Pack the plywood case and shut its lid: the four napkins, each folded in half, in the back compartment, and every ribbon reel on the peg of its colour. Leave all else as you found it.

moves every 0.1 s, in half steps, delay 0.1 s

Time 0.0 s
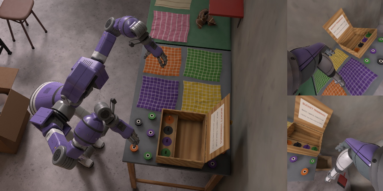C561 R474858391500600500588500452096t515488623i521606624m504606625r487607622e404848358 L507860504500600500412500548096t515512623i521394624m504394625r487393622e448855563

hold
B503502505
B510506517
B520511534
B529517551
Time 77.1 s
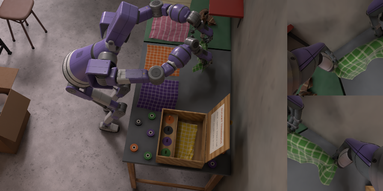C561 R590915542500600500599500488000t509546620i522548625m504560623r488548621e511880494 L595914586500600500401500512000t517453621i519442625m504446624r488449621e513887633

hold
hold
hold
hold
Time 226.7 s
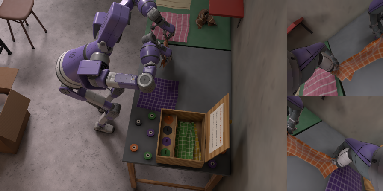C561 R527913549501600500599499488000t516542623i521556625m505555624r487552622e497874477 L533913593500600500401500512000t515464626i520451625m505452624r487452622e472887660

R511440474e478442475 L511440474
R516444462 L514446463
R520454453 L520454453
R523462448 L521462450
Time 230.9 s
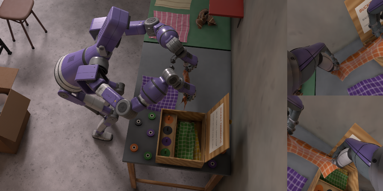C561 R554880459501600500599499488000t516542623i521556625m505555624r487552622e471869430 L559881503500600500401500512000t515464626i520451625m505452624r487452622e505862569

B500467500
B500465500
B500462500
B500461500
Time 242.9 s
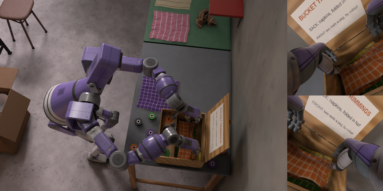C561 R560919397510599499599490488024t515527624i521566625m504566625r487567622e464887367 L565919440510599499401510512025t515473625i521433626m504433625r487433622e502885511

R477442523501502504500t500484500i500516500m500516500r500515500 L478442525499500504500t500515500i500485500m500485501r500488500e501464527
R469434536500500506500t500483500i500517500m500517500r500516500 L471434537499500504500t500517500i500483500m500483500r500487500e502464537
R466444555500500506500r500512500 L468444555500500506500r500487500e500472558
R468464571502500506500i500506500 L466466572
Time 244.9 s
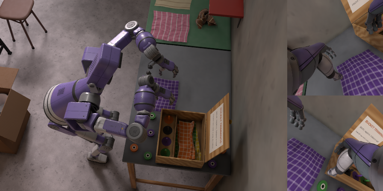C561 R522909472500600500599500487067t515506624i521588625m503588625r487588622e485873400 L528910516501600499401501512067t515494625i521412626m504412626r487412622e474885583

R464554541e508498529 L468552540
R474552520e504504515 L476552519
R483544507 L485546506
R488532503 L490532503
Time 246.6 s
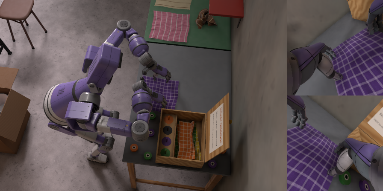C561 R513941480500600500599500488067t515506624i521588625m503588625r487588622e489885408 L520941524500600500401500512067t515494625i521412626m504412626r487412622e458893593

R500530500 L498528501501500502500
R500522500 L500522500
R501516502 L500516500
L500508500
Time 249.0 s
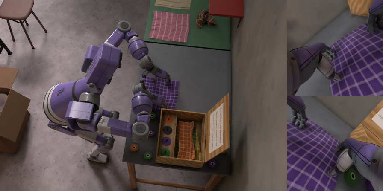C561 R513948481501600500599499488066t515506624i521586625m504588625r487588622e489890408 L520948524501600500401501512066t515494624i521414625m504413625r487412622e458896593

Rt500507500i500498500m500497500r500495500 Li500506500r500505500
R500510500t500512500i500497500m500496500r500497500 Li500505500m500499500r500505500
Rt500515500i500495500m500495500 Li500504500
L496510501
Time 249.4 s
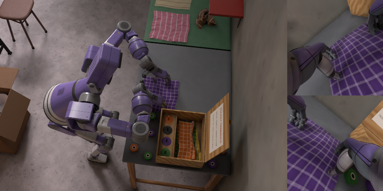C561 R513948481500600500599500488062t515507624i521582625m504587625r487581622e489890408 L520947524501600500401501512057t515490625i521421625m503414626r487421622e458896593

Ri500496500m500495500r500499500 Lt500496500
Rt501513499i500496500m500495500r500498500 Lt500496500
R501508498t501513499m501494500
Rt501513499i500496500r500497500
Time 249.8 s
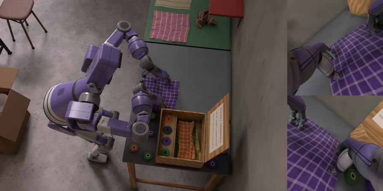C561 R513948481500600500599500488053t515513624i521578625m504585625r487579622e489890408 L520948524500600500401500512056t515488625i521423625m504412625r487423622e458896593

Rt501511499i500495500m500493500r500496500
R500510500t501509498i500494499m500493499r500495500
Rt500509498i500494499m500493499r500496500
Rt500507499i500493499m500495500r500496500 Lt500497500i500502500
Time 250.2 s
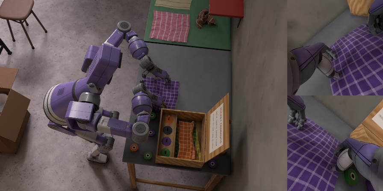C561 R513948481501600500599500488039t516523623i521576625m504578625r487574622e489890408 L520948524500600500401500512056t515488625i521423625m503412625r487423622e458896593

Rt500501501i500495500r500497500 Lt501493499i500504500m501502500
Rt500498501r500497500 L500508500t501488499i500506500m501504500
R496510501t500497501m500498500r500497500 Lt501487499i500507499
Rr500497500 Lt500490499i500508499m500505500r500502500
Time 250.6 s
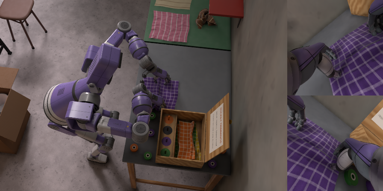C561 R514948481501600500599499488033t516527623i521575625m504575625r487570622e489890408 L520948524501600500401501512048t515482624i521424625m504414625r487423622e458896593

Rt500496501 L498510501t500492499i500509499m500506500r500504500
Lt500492499
Ri500497500 Li500504500m500507500r500504500
Rt499495501 Lt500497500i500501500r500503500
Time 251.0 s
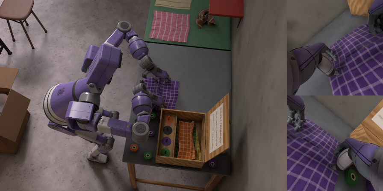C561 R514948481501600500599499488032t516527623i521575625m504573625r487568622e489891408 L520948524501600500401501512036t515475624i521433624m504415625r487426622e458896593

Rr500499500 Lt501500500m500507500r500503500
Lt500501500r500503500
Lt500502500
Lt500503500i500499500m500506500
Lt500503501i500498501m500505500
Lt500503501
R496510499499498502500t500497501i500496500 Lt500502500i500500501m500505500
R496510499498498501500t500501500i500493499m500498500 L496510501498500501500t500497500i500503500m500507500
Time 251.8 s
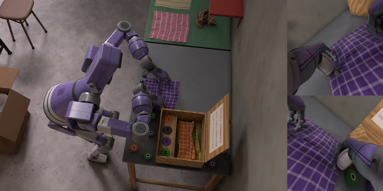C561 R514948481501600500599499488032t515527623i521575625m504573625r488567622e489890408 L521948524501600500401501512036t515475624i521433625m504416625r487431622e458896593

R498508501t500506499i500491499m500497500 L499508502t500493499i500505499m500507500
R500508500498500501500t500507499i500491499m500496500 L501508502500500500500t501491499i500505499m500506500r500501500
R506508498t500506499i500494499r500499500 L506508500t500491498i500507498m500505499r500502500
R510508497t500507498i500496499m500497499r500498500 L508508500i500504499r500503500
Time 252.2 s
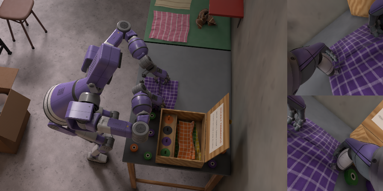C561 R513948481501600500599499488025t515529623i521567625m504571625r488567622e489890408 L520948524502600499401502512030t515475624i521436625m504423625r487431622e457896593

R512508497t500508498i500497499m500497499r500497500 L511508501t501490498i500503499m500503499
R512508497i500498500m500497500 L511506501i500502500m500502500r500502500
R500502500500500500500 L502502499500500500500
R498500501i500499500r500499500 Li500501500m500501500r500502500
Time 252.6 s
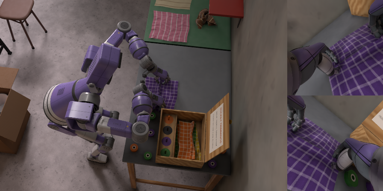C561 R514948481501600500599499488019t515531623i521563624m504567624r488564622e489891408 L521948524501600500401501512022t516471623i521440623m504427624r487434622e458896593

Rt501504500i500498500m500498500r500498500 Lt500495499i500502500m500502500r500502500
Rt500503500i500498500r500498500 Li500502500m500502500r500502500
Ri500498500m500498500r500498500 Li500502500r500502500
Rt500503500i500497500m500497500r500497500 Lt500498500i500502500m500503500
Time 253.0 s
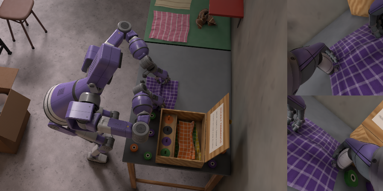C561 R514948481501600500599499488011t516537622i521561624m504565624r488563622e489891408 L521948524501600500401501512014t516464622i521442624m504428624r487436622e458896593

Lr500502500
Rt500502500i500497500 Lt500498500i500502500m500503500
Rt500503499i500497499m500497499r500497500 Lt500498500i500502500m500504500r500502500
hold
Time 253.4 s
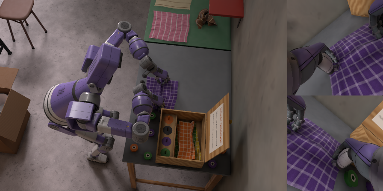C561 R514948481501600500599499488006t516540622i521558624m504562624r488560622e489891408 L521948524502600500401502512010t516462622i521444624m504429625r488438622e458896593

L498502501t500498500i500502500r500502500
Rm500499500 Lt500497499i500503499m500504499r500502500
hold
Lm500503500r500502500
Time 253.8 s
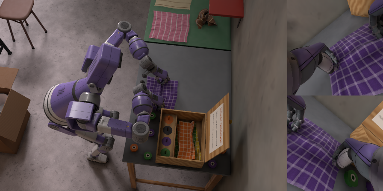C561 R514948481501600500599499488003t516541621i521557623m504560624r488557622e489891408 L521948524502600500401502512008t516461622i521445624m504432625r488440622e458896593

Rt500502500i500498500
Rm500499500r500499500 Lt500497499i499504499
R500502500t500503499 Lt500496499m500501500
R502504499t500504499i500496499m500498500r500498500 L502502501
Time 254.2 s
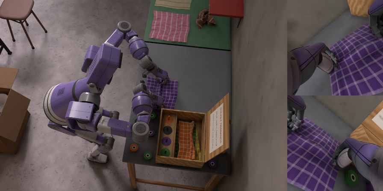C561 R514948481501600500599499488002t516541622i521557624m504559624r488557622e489891408 L521948524501600500401501512006t516461622i521446624m504435624r488442622e458896593

R504506499499502498500 L504502501499500498500t500495499i500504499m500502500
R504506499 L506504500r500501500
R506506498500500500500t500505498m500499500 Li500505499
R508504498 L506502500t500494498
Rr500499500 L508504500i500505498r500501500
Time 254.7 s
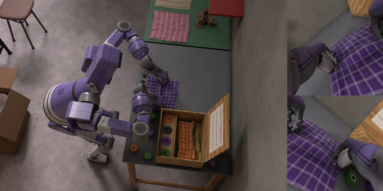C561 R515948481502600500599498488000t516542622i521555624m504558624r488555622e489891408 L522948524502600499401502512005t516461622i521446625m504436624r488443622e458896593

R504504499 Lt500493498i500505498m500501499
L504502499i500505498r500501500
Lm500501500
hold
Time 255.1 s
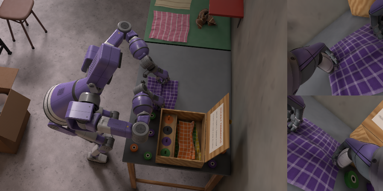C561 R515948480502600500599498488000t515543621i521553623m504556623r488554622e489891408 L522948524502600499401502512004t516461622i521446625m504437624r488444622e458896593

hold
Ri500499500
Lt500493498r500501500
Li499506498
hold
Lm500501500
R502500499m500500501 L502500499
R502494499 L502496499501500502500
R502486499t501504499 L502488499t500492498i500507498
R500480500501500502500i499498500 L502480499r500501500
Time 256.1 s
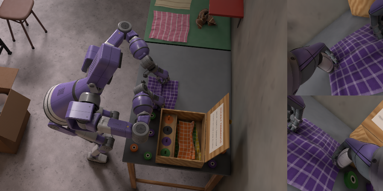C561 R516947480502600500599498488000t515543621i521554624m504556624r488554622e489891408 L522947524501600500401501512003t516460622i520447625m504438624r488445622e459896593

R500476500i499497499r500499500 L500476500501500502500
R501478502t500494503i500501501m500498501r500495500 L500480500t500492498i500507498m500501500r500502500
Rt500496503i500499501m500497501r500494500 Lt500492497
Rt500497503m500496501r500494500 Li499508497
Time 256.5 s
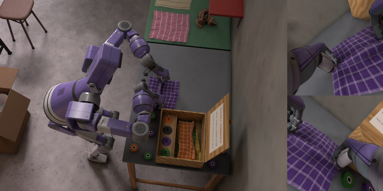C561 R516943480501600500599499488000t515542622i521555624m504556625r488552622e489889408 L523943524500600500401500512002t516459623i521446625m504439624r488446622e459895593

R500500500t500501501i500497500m500495500 Lt501492497m500502500r500501500
Rt500503500i500496500r500502499 L500500500
Rt500503499i500498499m500499499
Rt501507498i500496499m500499499r500503500
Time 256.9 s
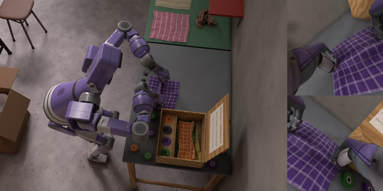C561 R516943480501600500599499488000t515541624i521553626m504551625r488549621e489888408 L523943524500600500401500512000t515459623i521446625m504441624r488447622e459895592

R500498500t501503498i500500499m500502499r500505501 L500496500i500509497
R498496501t500492500i500510501m500512501r500509501 L500492500
R494492500t500480501i501521502m500520501r500520501 L500486500
R492488500501500502500t500479501i500516500m500516500r500516500 L498480501t501491497r500501500
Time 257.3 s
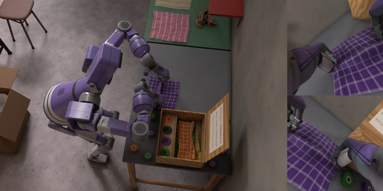C561 R515942480501600500599499488003t515539623i521557625m504557625r488556622e489888408 L523942524500600500401500512000t515459623i521447626m504441624r488447622e459895592

R494488500i500512499m500513500r500510499 L498478501
R496492501m500506500r500507499 L500484500
R498496501 L500492500
hold
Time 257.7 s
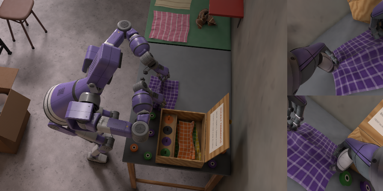C561 R514940480500600500599500488037t515521624i521572625m504573625r487571622e489887408 L522938524500600500401500512000t515459623i522447626m504441624r488448622e459894593

hold
L500500500
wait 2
R500506500
R500512500
R498518501
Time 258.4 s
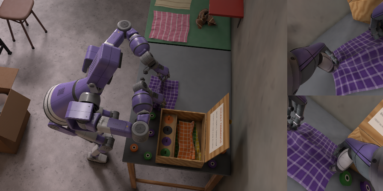C561 R514941480500600500599500488038t515520624i521573625m504573625r487574622e489887408 L522938524500600500401500512000t515459623i522447626m504441624r488448622e459893593

R496524501
R498524501
R500518500
R500514500
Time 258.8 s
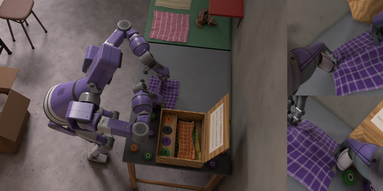C561 R514945481500600500599500488038t515520624i521573625m504573625r487574622e489890408 L522938524500600500401500512000t515459623i522447626m504441624r488448622e459894593

R498510501
R498506501
R500502500
hold
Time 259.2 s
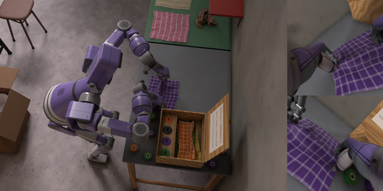C561 R513947481500600500599500488038t515520624i521573625m504573625r487574622e489892408 L522938524500600500401500512000t515459623i522447626m504441624r488448622e459894593

hold
Rt500504500i500498500m500497500r500497500
Rt500506500i500496500m500495500r500495500
Rm500495500
Rt500505500i500496500m500495500r500495500
Rt500504500i500496500m500495500r500495500
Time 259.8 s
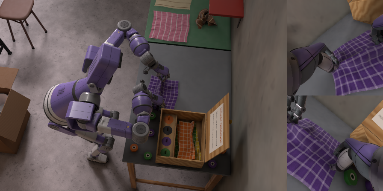C561 R514947481500600500599500488030t515525624i521570625m504569625r487570622e489892408 L522938524500600500401500512000t515459623i522447626m504441624r488448622e459894593

Rt500504500i500496500m500495500r500495500
Rt500504500i500496500m500495500r500495500
Rt500504500i500496500m500495500r500495500
Rt499504500i500496500m500495500r500495500
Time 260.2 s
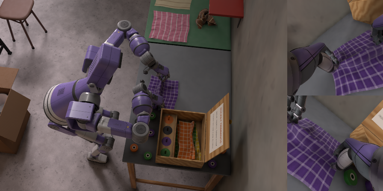C561 R514947481500600500599500488020t516529624i521565625m504563625r487564622e489892408 L522938524500600500401500512000t515459623i522447626m504441624r488448622e459894593

Rt499504500i500496500m500495500r500495500
Rt500504500i500496500m500495500r500495500
Rt500505500i500496500m500495500r500495500
Rt500505500i500495500m500495500r500495500
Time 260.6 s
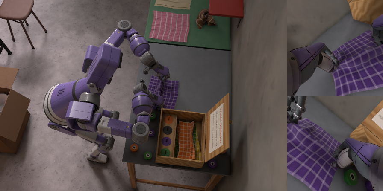C561 R514947481500600500599500488010t515534624i521560625m504557626r487558622e489892408 L522938524500600500401500512000t515459623i522447626m504441624r488448622e459894593

Rt500505500i500495500m500495500r500495500
Rt500505500i500495500m500494500r500495500
Rt500505500i500495500m500494500r500495500
Rt500506500i500495500r500495500
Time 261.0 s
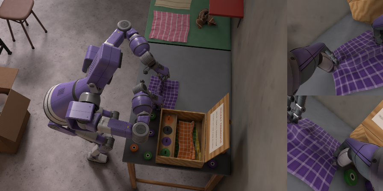C561 R514947481500600500599500488000t515539625i521555625m504552626r487552622e489892408 L522938524500600500401500512000t515459623i522447626m504441624r488448622e459894593

Rt500508499i500494499
Rt500504498i500493498
Rt500509497i499495498m500495497
Rt501513496i499493498m500494497
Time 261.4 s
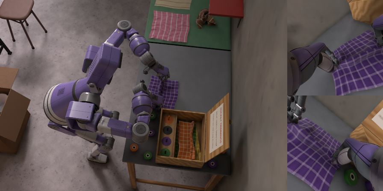C561 R514947481500600500599500488000t515538626i522552626m504550627r487547622e489892408 L522938524500600500401500512000t515459623i522447626m504441624r488448622e459894593

Rt501517495i499493498m501494497
Rt501516495m501494497
hold
Ri499493497
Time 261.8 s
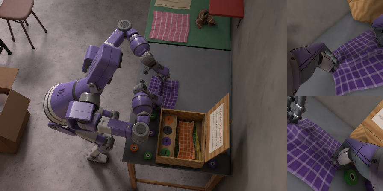C561 R514947481500600500599500488000t515539626i521551626m504549627r487547622e489892408 L522938524500600500401500512000t515459623i522447626m504441624r488448622e459894593

hold
hold
hold
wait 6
R500492500 L500496500
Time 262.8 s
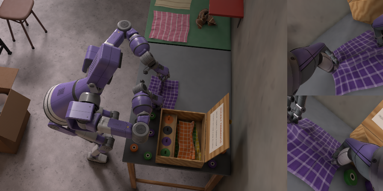C561 R514947481500600500599500488000t515539626i521552626m504550627r487547622e489892408 L522938524500600500401500512000t515459623i522447626m504441624r488448622e459894593

R502484499 L500494500
R504476499e500480500 L500488500
R504468499 L500484500
R504458499 L500476500
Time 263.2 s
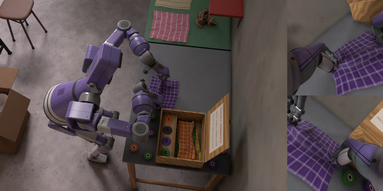C561 R514943481500600500599500488000t515539626i521552626m504549627r487547622e489890408 L522936524500600500401500512000t515459623i522447626m504441624r488448622e459893593

R506452498 L500470500
R506442500 L500460500501500502500
R506434500e498460501 L502450499
R506432500e497454503 L502444499
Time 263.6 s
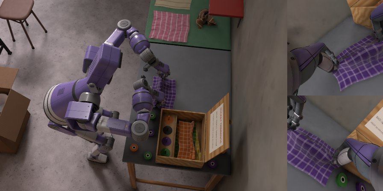C561 R515932480500600500599500488000t515539626i521552626m504549627r487547622e489884407 L522929524500600500401500512000t515459623i522447626m504441624r488448622e460892592

R506430500 L502440499
R506432500 L502440499m500501500
R506432498498500501500 L504440499
R506432498e487436504 L504440499
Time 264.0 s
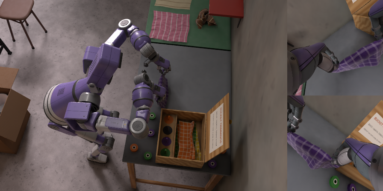C561 R517918480500600500599500488000t515539626i521552626m504549627r487547622e488876408 L523916524500600500401500512000t515459623i522447626m504441624r488448622e463889591

R508432498e484434502 L504440499
R511430495e485450500 L507436496
R512432492 L512436490
R518434489 L515436487e533474476
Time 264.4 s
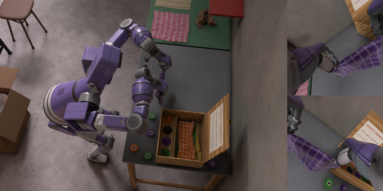C561 R518903480500600499599500488000t515539626i521552626m504549627r487547622e486864408 L524903523500600500401500512000t515459623i522447626m504442624r488448622e467885588

R519436486 L517436487e531470477
R518436484 L519436486
R520438482 L520438482i499509497
R523444471 L522446469
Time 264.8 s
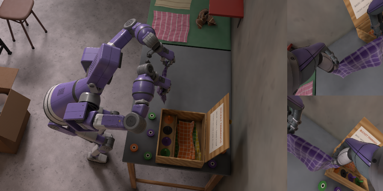C561 R522889477500600499599500488000t515539626i521552626m504549627r487547622e483858407 L528889520499600500401499512000t515459623i522447626m504442624r488448622e474880583

R523458458 L523458458
R523474443 L524474445t502491497r500501500
R522490438 L524490437
R523498435e484508452 L523498433
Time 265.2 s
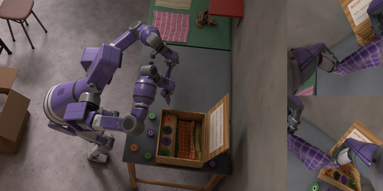C561 R527882467500600499599500488000t515539626i521552626m504549627r487547622e481856403 L533882511499600500401499512000t515458623i522447626m504442624r488449622e483874574

R523500435e483508453 L523500433
R523500433e483512455 L523500433
R521500434e484516457 L523500433
R523498433e482514459 L523500433i498509496
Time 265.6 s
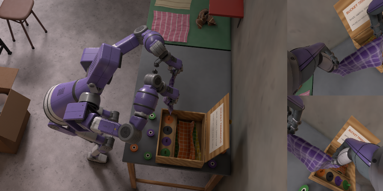C561 R532881454500600499599500488000t515539626i521552626m504549627r487547622e478858393 L537881497499600500401499512000t515458623i522447626m504442624r488449622e491872562

R523498433e481510462 L521500434
R523500435 L521500436
R521500436 L521500436
R521500436 L523500435
